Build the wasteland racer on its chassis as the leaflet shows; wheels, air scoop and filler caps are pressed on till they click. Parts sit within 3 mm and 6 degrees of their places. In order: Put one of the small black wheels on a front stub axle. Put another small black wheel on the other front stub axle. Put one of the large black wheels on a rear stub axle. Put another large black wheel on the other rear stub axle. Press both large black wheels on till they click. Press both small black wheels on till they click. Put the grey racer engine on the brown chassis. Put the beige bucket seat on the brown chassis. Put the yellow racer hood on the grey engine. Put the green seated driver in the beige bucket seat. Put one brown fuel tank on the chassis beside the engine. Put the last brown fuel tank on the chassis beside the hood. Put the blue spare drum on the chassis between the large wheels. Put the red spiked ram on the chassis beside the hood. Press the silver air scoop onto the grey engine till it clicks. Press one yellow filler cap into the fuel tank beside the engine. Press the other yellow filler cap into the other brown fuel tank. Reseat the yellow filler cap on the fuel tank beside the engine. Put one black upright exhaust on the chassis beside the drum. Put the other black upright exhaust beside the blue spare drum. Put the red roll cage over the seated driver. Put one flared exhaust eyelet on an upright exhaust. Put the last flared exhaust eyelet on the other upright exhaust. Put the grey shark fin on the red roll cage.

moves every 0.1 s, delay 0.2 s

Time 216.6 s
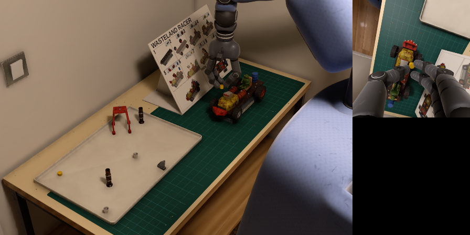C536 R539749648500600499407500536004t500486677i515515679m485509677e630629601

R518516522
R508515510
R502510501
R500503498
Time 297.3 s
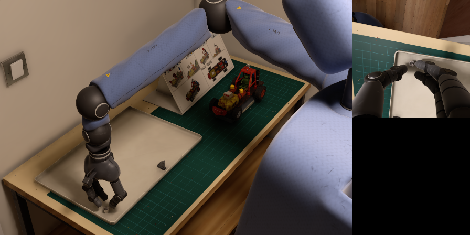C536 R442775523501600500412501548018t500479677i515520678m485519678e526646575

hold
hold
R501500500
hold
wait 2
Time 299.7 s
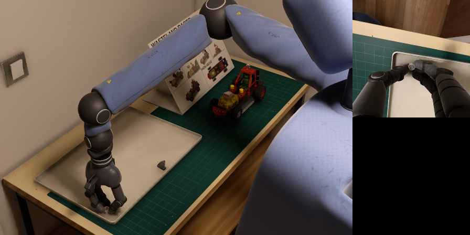C536 R442781524501600499413501548006t500484677i515515679m485512678e526651575

Rt500507497i500494498m500498498
Rt500508497i500493498m500498498
Ri500492498
hold
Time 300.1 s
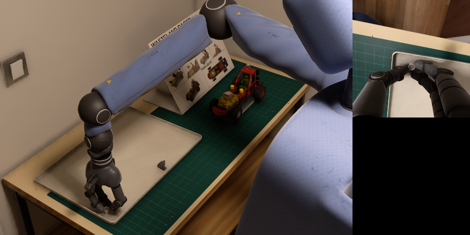C536 R442781524501600499413501548003t500486676i515515679m485508677e526651575

R500498499500501500500
R503494501
R507489504500501500500e507492505
R515483513500503500500e516488511
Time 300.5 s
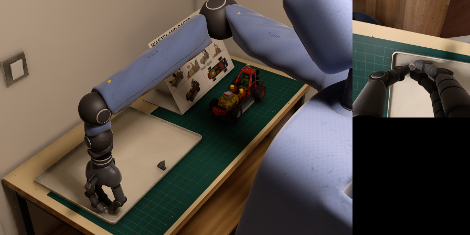C536 R442781524500600499413501549002t500487676i515515679m485507676e526651576

R524480523500506500500e529487520
R532479532500508500500e539487525
R537480537500509499500e542488525
R538481539500510499500t500504499i500491496e546488525
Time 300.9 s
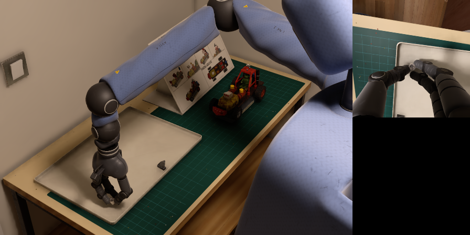C536 R450774531500600499416501554002t500487676i515515679m485507676e539644584

R538482539500510499500e547488523
R538484539500509499500e548490521
R537483540500509499500
R538484540500509499500
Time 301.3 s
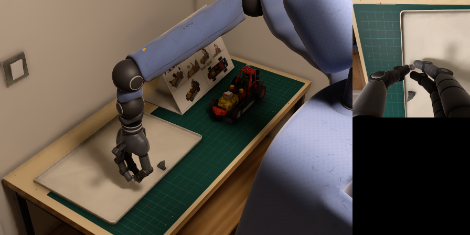C536 R465767546500600499423501564002t500486677i515514679m485507676e554640591

R539485541500510500500e549493514
R539485541501510500500e549492512
R538485541501509499500e548493510
R538486540500509499500e547496508
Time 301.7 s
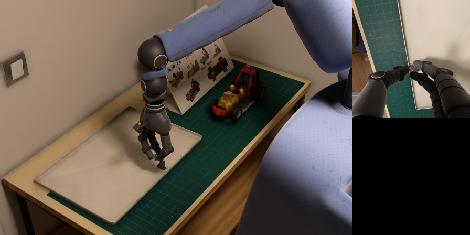C536 R481761564500600498433501574002t500486677i515514679m485507676e576636599

R537486540500509499500e546494506
R538486541500510499500e545494504
R538487541500510499500e546497503
R538487541501509500500e544497501
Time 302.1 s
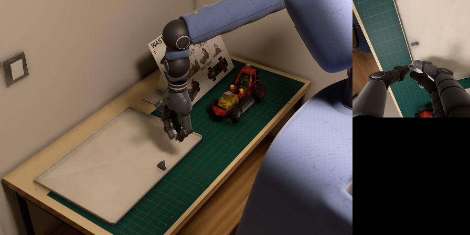C536 R497755581500600499444501583002t500486677i515514679m485507676e597633602

R538488542501509500500e544499500
R538488542500509499500e541500499
R537488541500509499500e534489496
R537489542501509499500e530482494
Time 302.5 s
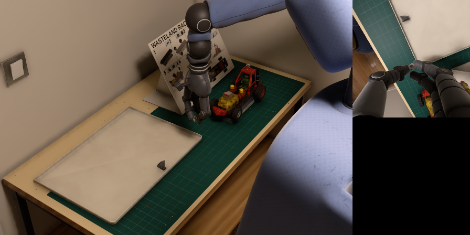C536 R514751600500600499456501590002t500486677i515514679m485507676e617631602

R537489542501509500500e530488494
R537489542501509500500
R538490542501509499500
R538491543501509499500e522504497
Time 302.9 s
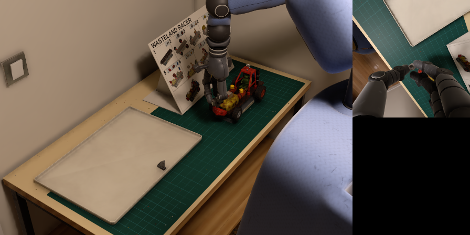C536 R533746620500600499470501595002t500486677i515514679m485507676e635626599

R537492543501509499500e522501496
R536493542501509500500e517503497
R536494542500508500500e515504497
R536495544501508499500e510504498
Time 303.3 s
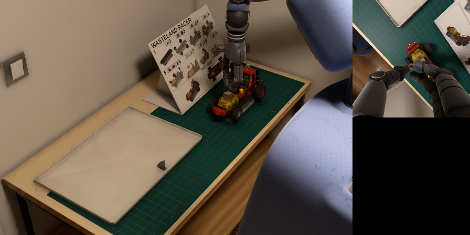C536 R549743639500600499483501599002t500486677i515514679m485507676e646626597

R536496545501508499500e506504499
R534498545501508500500e501505501
R532502544501507500500e497506502
R528509542501505499500
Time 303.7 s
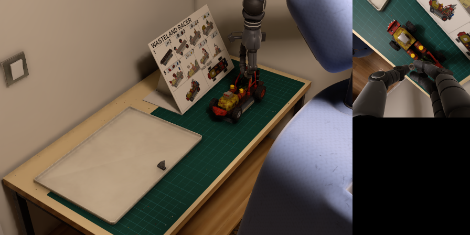C536 R563742656500600498493502600002t500486677i515514679m485507676e649627597

R522514537501503499500
R512516525
R503514512
R499508502502500500500
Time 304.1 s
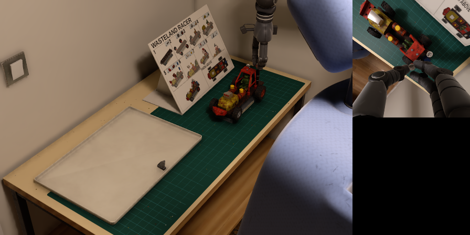C536 R576746674500600498501502600002t500486677i515514679m485507676e647630598

R499502499
hold
hold
hold
